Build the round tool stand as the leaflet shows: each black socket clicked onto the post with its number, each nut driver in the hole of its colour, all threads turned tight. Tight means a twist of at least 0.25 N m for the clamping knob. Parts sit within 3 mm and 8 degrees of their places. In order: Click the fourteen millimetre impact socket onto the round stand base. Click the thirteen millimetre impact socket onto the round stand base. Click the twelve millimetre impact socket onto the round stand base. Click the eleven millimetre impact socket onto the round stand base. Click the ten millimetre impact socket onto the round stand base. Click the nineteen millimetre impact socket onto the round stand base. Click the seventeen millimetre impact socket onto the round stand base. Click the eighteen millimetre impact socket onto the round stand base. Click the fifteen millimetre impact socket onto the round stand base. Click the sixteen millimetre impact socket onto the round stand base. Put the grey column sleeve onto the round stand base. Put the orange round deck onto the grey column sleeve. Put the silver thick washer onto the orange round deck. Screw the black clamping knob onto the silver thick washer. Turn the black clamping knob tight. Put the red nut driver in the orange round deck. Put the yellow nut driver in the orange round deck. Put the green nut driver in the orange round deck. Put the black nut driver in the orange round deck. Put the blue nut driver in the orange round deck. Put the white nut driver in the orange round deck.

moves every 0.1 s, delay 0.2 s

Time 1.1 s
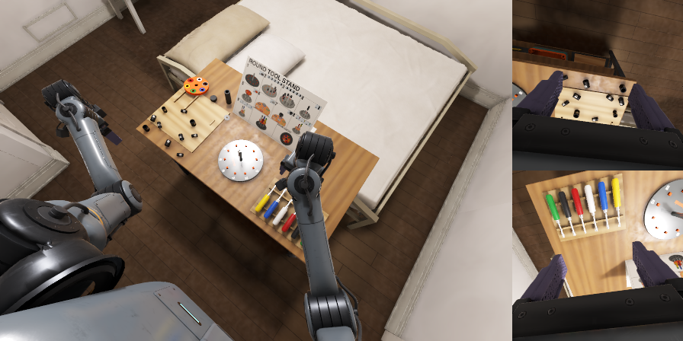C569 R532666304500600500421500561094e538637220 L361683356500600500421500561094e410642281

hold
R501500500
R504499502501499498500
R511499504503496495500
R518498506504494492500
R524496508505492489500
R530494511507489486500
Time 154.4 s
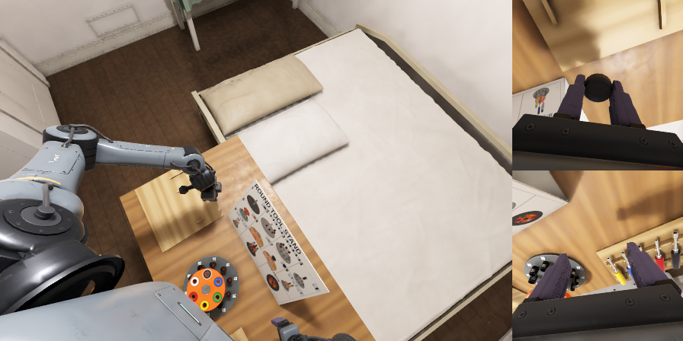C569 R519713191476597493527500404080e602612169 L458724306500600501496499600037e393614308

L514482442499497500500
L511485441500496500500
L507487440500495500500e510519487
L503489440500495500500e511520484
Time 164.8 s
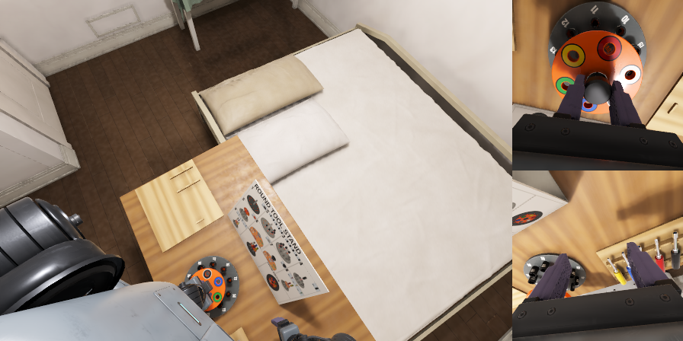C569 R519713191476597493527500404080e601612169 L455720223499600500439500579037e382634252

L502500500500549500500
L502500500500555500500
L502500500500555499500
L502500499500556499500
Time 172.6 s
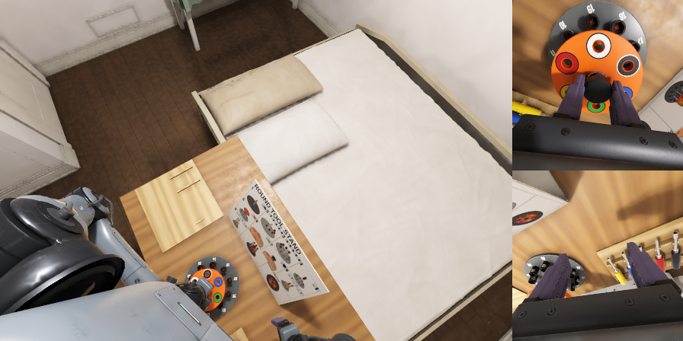C569 R519713191476597494527500404080e601612169 L455720223500600500578500563037e394636279

L501500499500556500500
L501500499500556500500
L501500500499555500500
L501500500499555500500
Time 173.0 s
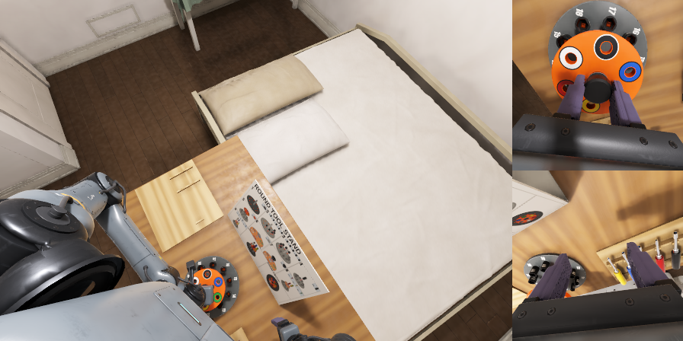C569 R519713191476597494527500404080e601612169 L455720223500600501599500483037e401635288

L501500500500555499500
L501500500500556499500
L501500500500556500500
L501500500500555500500
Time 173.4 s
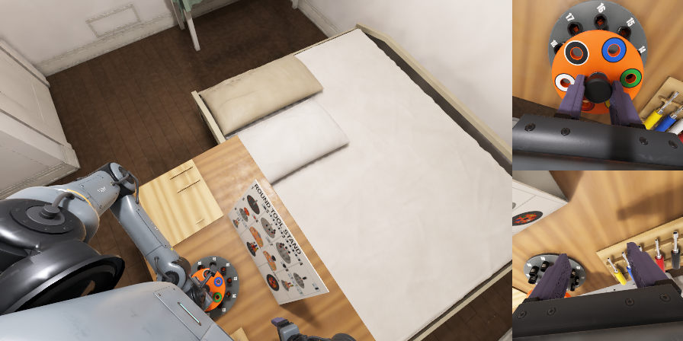C569 R519713191476597494527500404080e601612169 L455720223500600500553500415037e409635294

L501500499500555500500
L501500499500555500500e533501509
L501500499500555499500
L501500499499556499500e542498508
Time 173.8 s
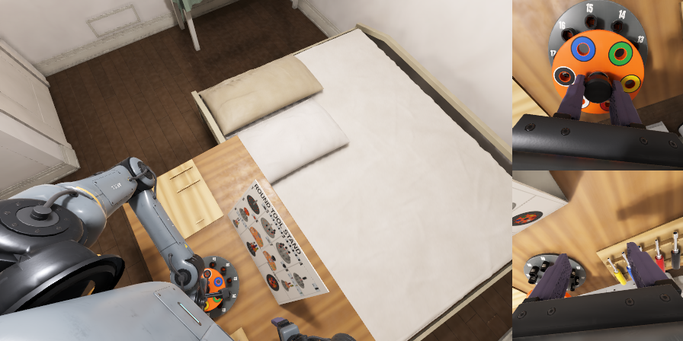C569 R519713191476597494527500404080e601612169 L455720223500600500473500404037e421636297

L501500499499556500500
L501500499500555500500
L501500499500555500500
L501501499500555500500e544492498
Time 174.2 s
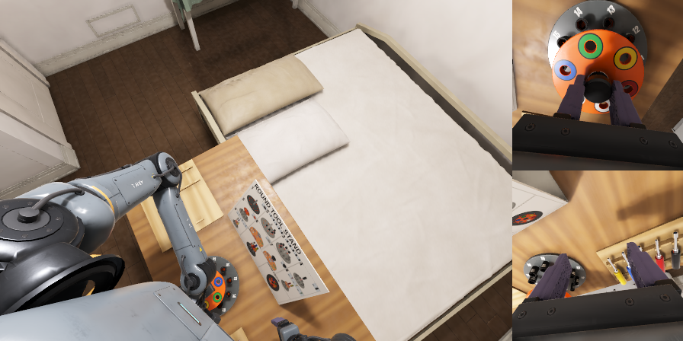C569 R519713191476597494527500404080e602612169 L455720223500600500410500457037e441634300

L501501499500556500500e540491496
L501500499500556500500
L501500498500555500500e553486488
L501500499500546500500
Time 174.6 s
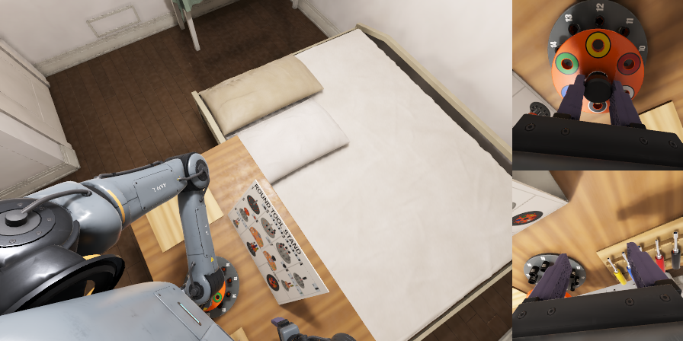C569 R519713191476597493527500404080e601613169 L455720223500600500408500539037e461630299

L501500499500525500500
hold
hold
hold
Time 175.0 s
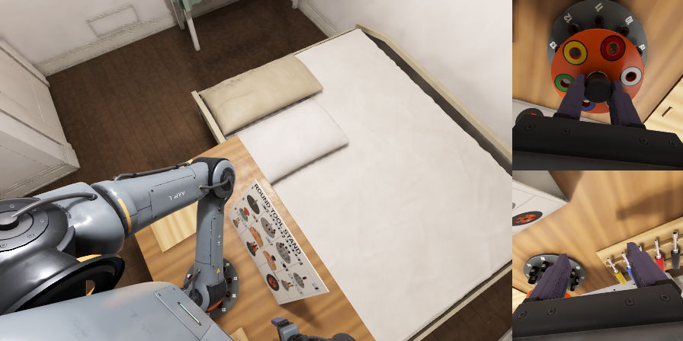C569 R519713191476597493527500404080e601612169 L455720223500600500433500574037e473626295

hold
L501500499499500500519
hold
hold
hold
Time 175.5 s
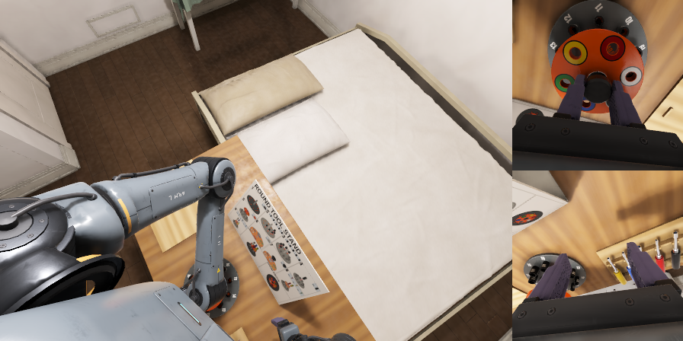C569 R519713191476597494527500404080e601612169 L455720223500600500433500574037e473626295

hold
hold
L499501500
L499504500e494503501
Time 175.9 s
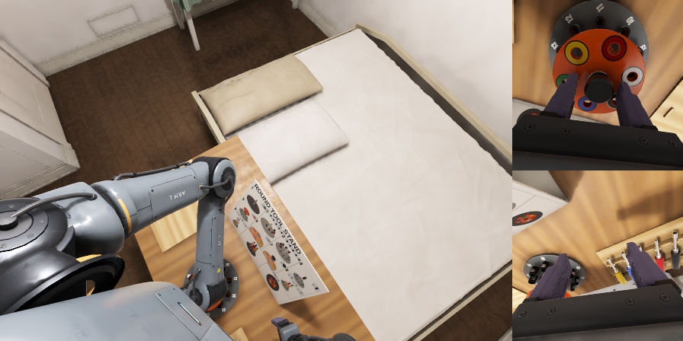C569 R519713191476597493527500404080e601612169 L455720223500600500433500574056e473626295

L500508500e490505502
L500509501e492504501
L500507500e494503501
L500505500e496502500
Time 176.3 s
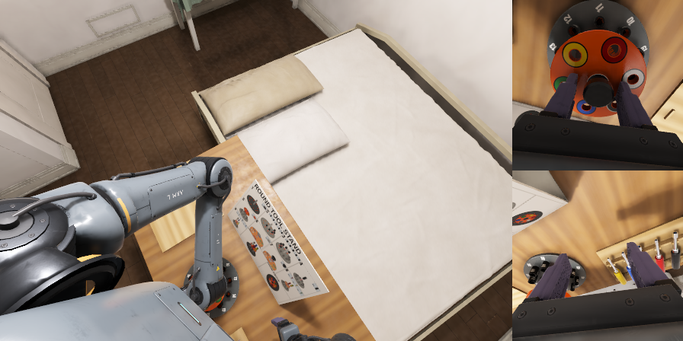C569 R519713191476597493527500404080e601612169 L455723223500600500433500574056e471627296

L500504500
L500503500501500500500
hold
hold
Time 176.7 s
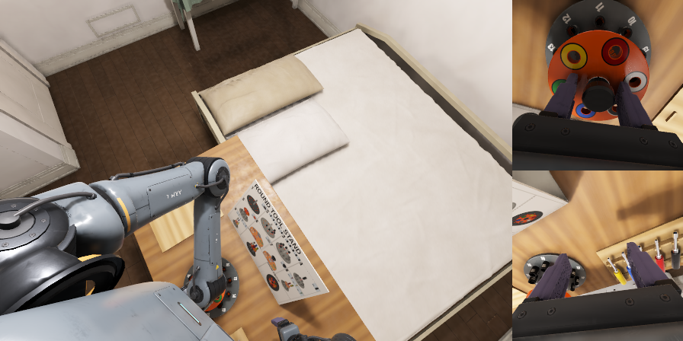C569 R519713191476597494527500404080e601612169 L455724222500600500433500574056e469628296

L500502500500501500500
L500502500500502501500
L501502500500502501500
hold
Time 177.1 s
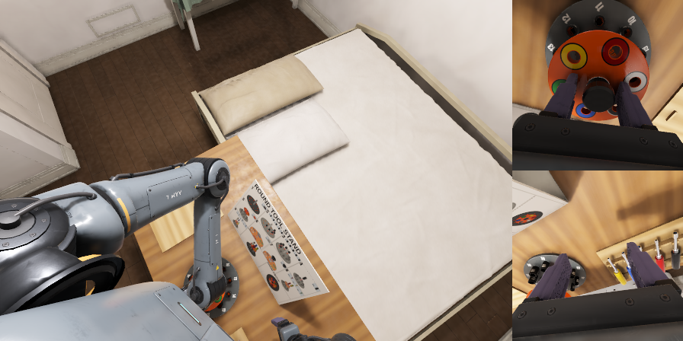C569 R519713191476597493527500404080e601612169 L455724222499600500434500575056e470628295

hold
L500500500
L500497500500501499500
L499491500
L499487500500496500491
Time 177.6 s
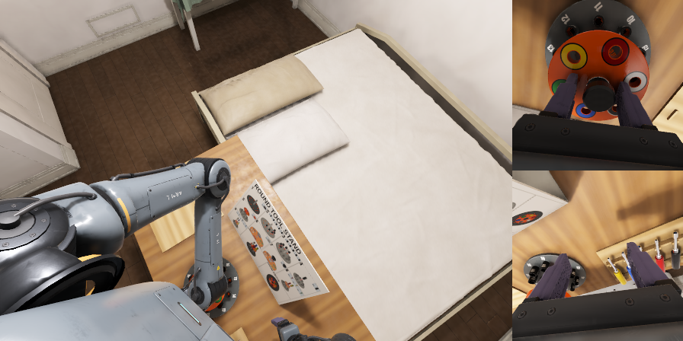C569 R519713191476597493527500404080e602612169 L455724222499600500434500575056e470628296

L500491500500476500500
L500497500500455500500
L499500500500446500500e446513510
L500500500500445500500
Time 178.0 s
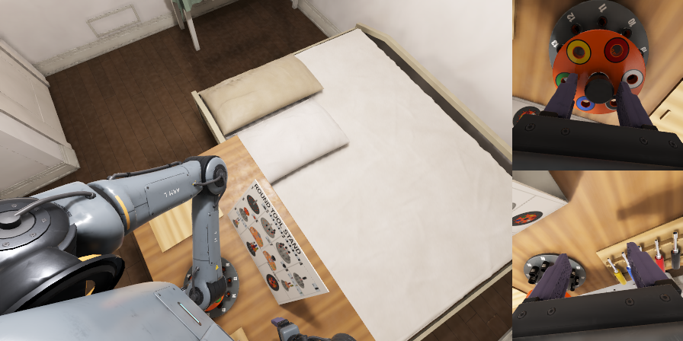C569 R519713191476597493527500404080e601612169 L455720222500600500418500557056e460630299

L500500500500444500500e445509503
L500500500500445499500
L500500500500445499500
L501499499500445499500e455503495
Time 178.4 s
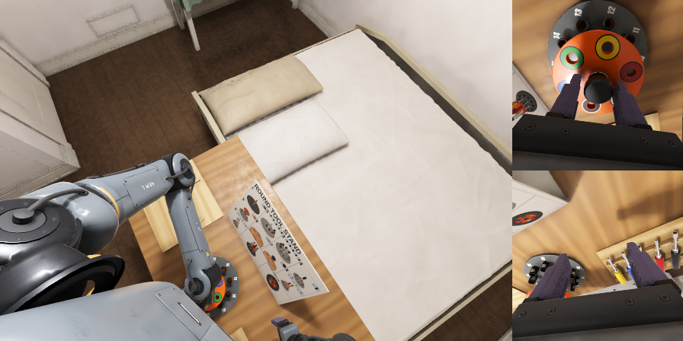C569 R519713191476597493527500404080e601613169 L455721223499600500403499476047e436635300

L501499499500444499500
L500500500500444500500
L501500500500445499500
L501500499500445499500
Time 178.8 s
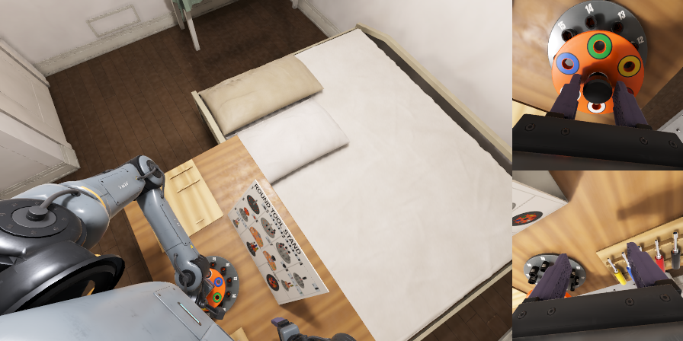C569 R519713191476597493527500404080e601612169 L455720223500600500454500411047e417636296

L501499499500445499500
L500499499500445500500
L500500500500445500500
L501500500500445499500
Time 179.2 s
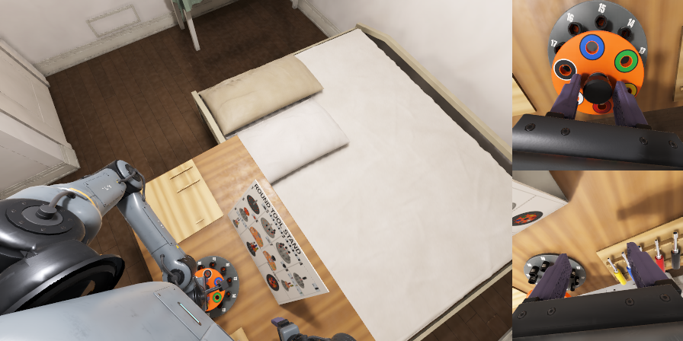C569 R519713191476597493527500404080e601612169 L455720222500600500536500407047e406635292

L501500500501445499500e484500487
L500500500500445500500
L499500499500444500500
L501500501501445500500
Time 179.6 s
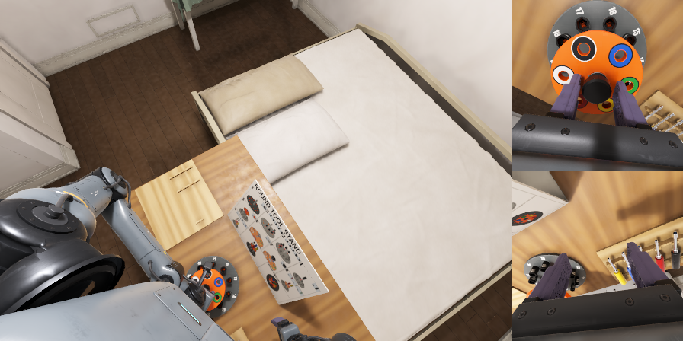C569 R519713191476597493527500404080e601612169 L455720222500600500594500466047e397635285

L502500501501445500500
L500501499500445500500
L500501499500445500500
L500500500501445500500
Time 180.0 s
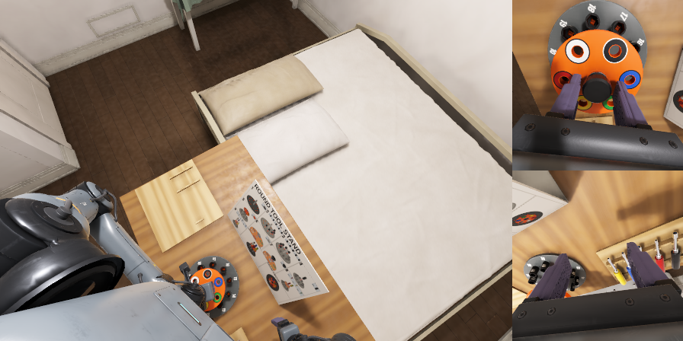C569 R519713191476597493527500404080e601612169 L455720223499600500587501549047e391635275

L500500501501445500500
L500500501501445500500
L500500500500445500500
L501501500500449500488
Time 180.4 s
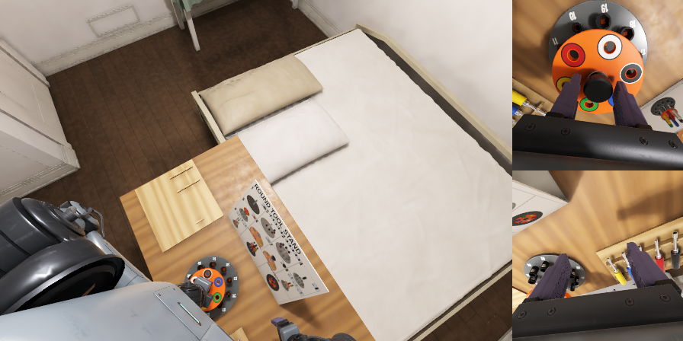C569 R519713191476597493527500404080e601612169 L455720223499600500521500598047e385635261

L500501500501468500500
L500500500
hold
hold
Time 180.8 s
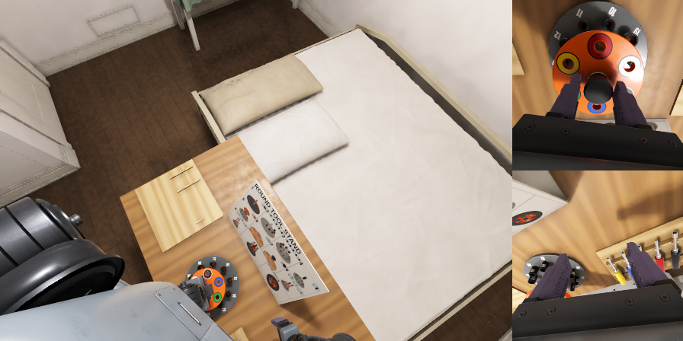C569 R519713191476597493527500404080e601612169 L455720222499600500462500592040e382634251

hold
L500500499500504500500
L501500499499523500500
L501500499499544500500
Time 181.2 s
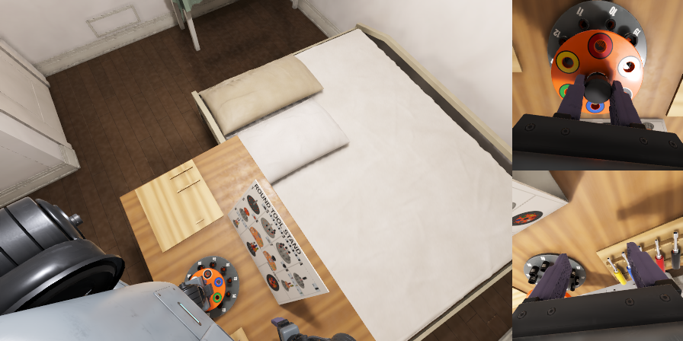C569 R519713191476597493527500404080e601612169 L455720223499600500464499593037e383634251

L501500499500554499500
L501500499500556499500
L501500499500556500500
L501500499500555500500
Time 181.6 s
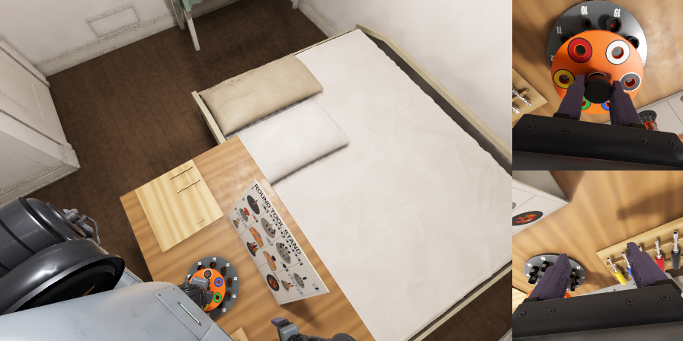C569 R519713191476597494527500404080e601612169 L455720223500600500537500593037e387636266

L501500499500555500500
L501500499500555500500
L501500499499555500500
L501500499499555500500
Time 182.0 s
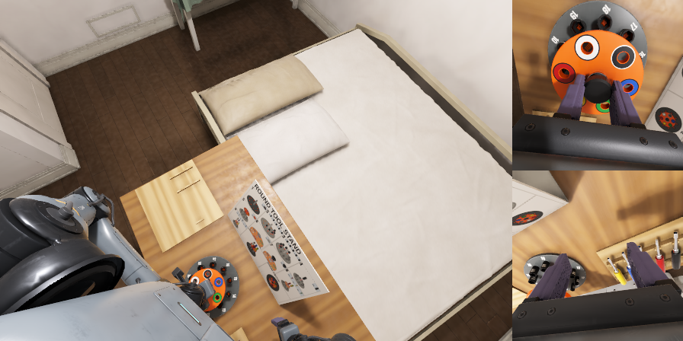C569 R519713191476597494527500404080e601612169 L455721223500600501594500534037e394636279

L501500500500555499500
L501500500500555499500
L501500500500555500500
L501500500500555500500
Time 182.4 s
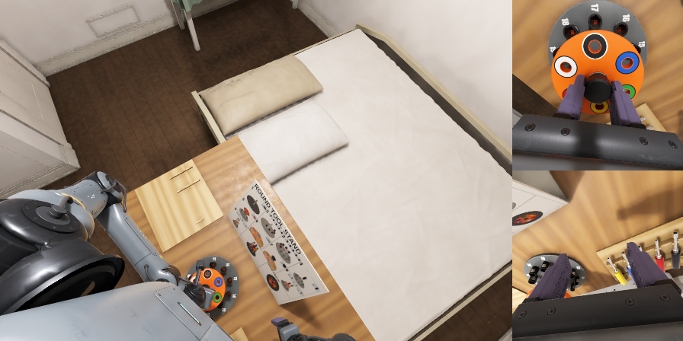C569 R519713191476597494527500404080e601612169 L455721223500600500588500453037e401635288

L501500500500555500500
L501500500500555500500
L501500500500555499500e524501511
L501500499500555499500
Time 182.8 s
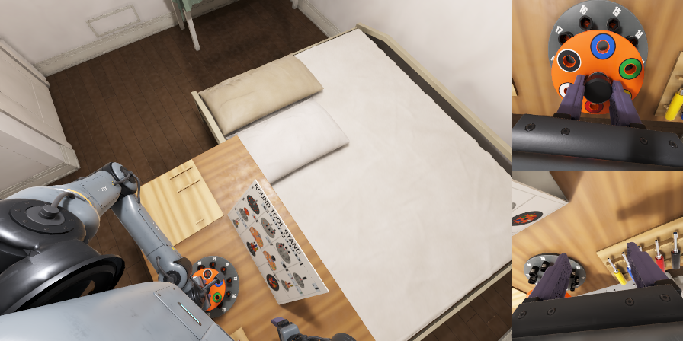C569 R519713191476597494527500404080e601612169 L455721223500600500523500403037e410635294

L501500499500555500500
L501500499500554500500
L501500499499554500500
L501500499500555500500
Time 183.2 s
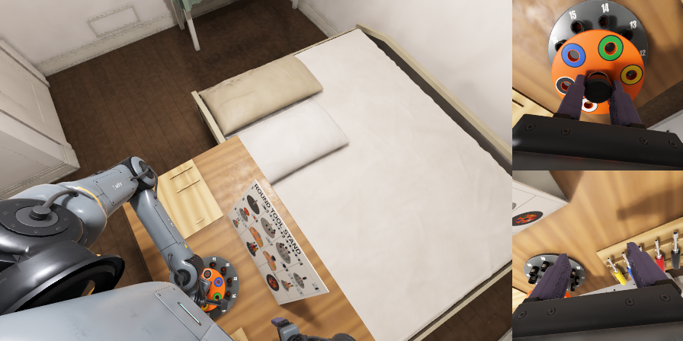C569 R519713191476597494527500404080e601612169 L455720223500600500443500418037e422635298

L501500499500555500500
L501500499500555500500e550494503
L501500498499555500500
L501500498499554500500e554489496
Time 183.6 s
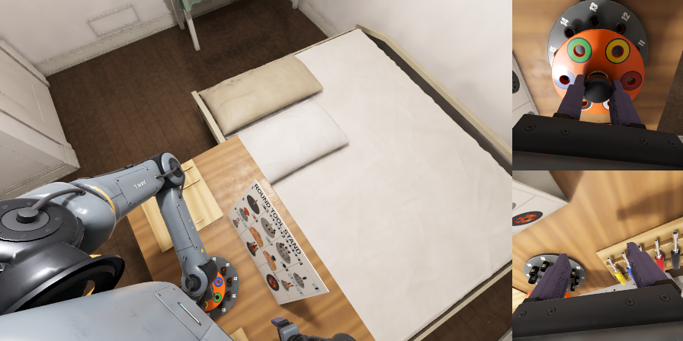C569 R519713191476597494527500404080e601612169 L455720223500600500401500489037e443634300

L501500498500555500500
L501500499500551500500
L501500499500531500500
L501500499500510500500
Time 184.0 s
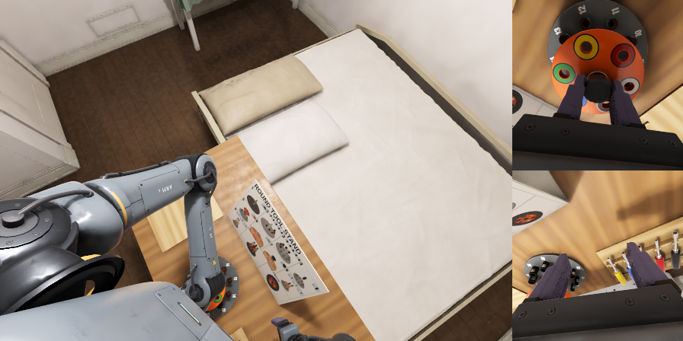C569 R519713191476597493527500404080e601612169 L455721223500600500424500565037e466628297

hold
hold
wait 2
L500500499500500500510
hold
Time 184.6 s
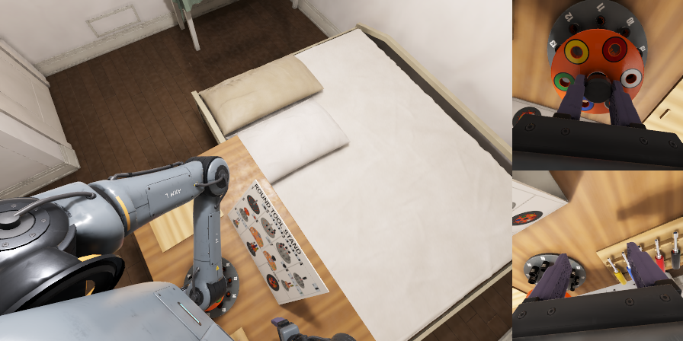C569 R519713191476597493527500404080e601612169 L455721223500600500430500572037e469628296

hold
hold
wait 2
L500500500500488500500e485504506
L500500500499465500500
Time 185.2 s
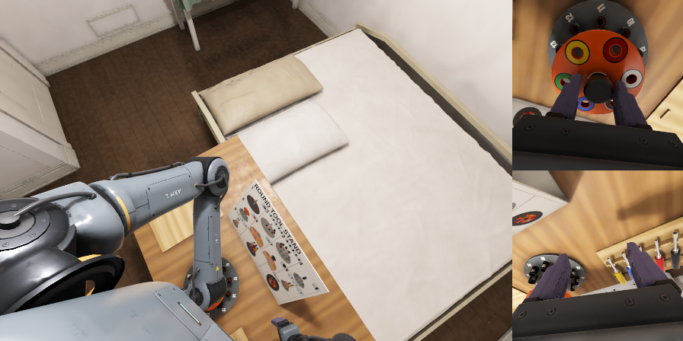C569 R519713191476597493527500404080e601612169 L455721222500600500430500572047e469628296

L499500500500450500500
L500500500500446500500e446514507
L500500500500446500500
L500500501500446500500
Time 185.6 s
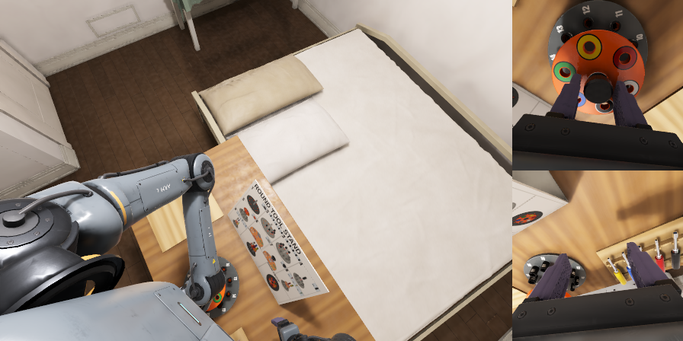C569 R519713191476597493527500404080e601613169 L455721222499600500403500524047e450633300

L500500499500445499500e452504498
L500500499500446499500
L500499500500446500500
L502499500500446499500
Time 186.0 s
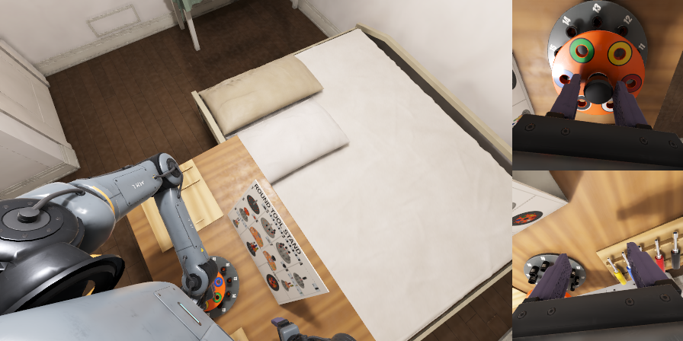C569 R519713191476597493527500404080e601612169 L455721222500600500417500444047e428635299

L500500500501446499500
L501500500501446500500
L501500499500446500500
L500499499500446499500e477497492
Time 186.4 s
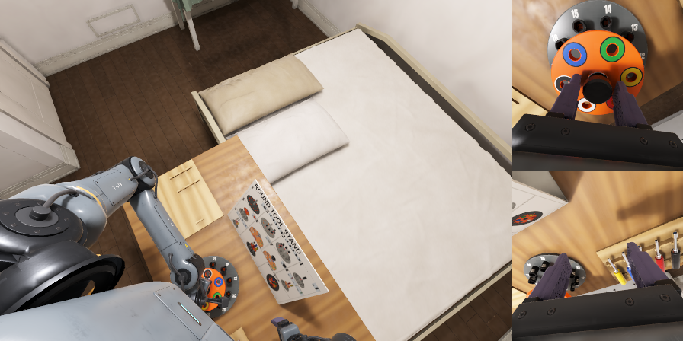C569 R519713191476597493527500404080e601612169 L455721223500600500486500401047e413636295

L501499500500446499500
L500500500500446499500
L501500500500446499500
L501500500500446500500
